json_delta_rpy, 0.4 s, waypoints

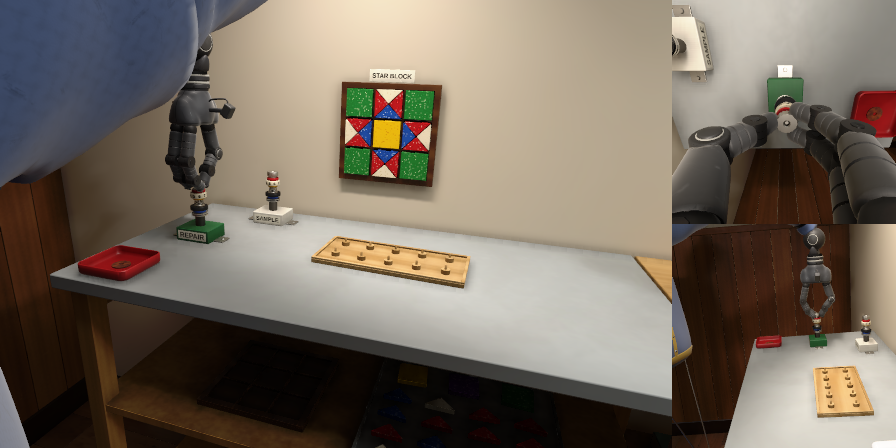R 625 335 126, -1 1 -100, -95 -31 1, 10, tips 0 -17 176, 15 16 178, -15 15 177. Camera 105 -457 331, 74 60 -31, 64 -77 3

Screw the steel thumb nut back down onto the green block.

{"arm": {"position": {"x": -0.2, "y": -3.1, "z": 0.6}, "rotation": {"roll": -0.8, "pitch": -0.5, "yaw": -46.3}, "grip": 0.00, "thumb": {"thumb_x": 0.0, "thumb_y": 21.9, "thumb_z": -10.1}, "index": {"index_x": 0.0, "index_y": -17.5, "index_z": -7.8}, "middle": {"middle_x": 0.0, "middle_y": -15.5, "middle_z": -7.0}}}
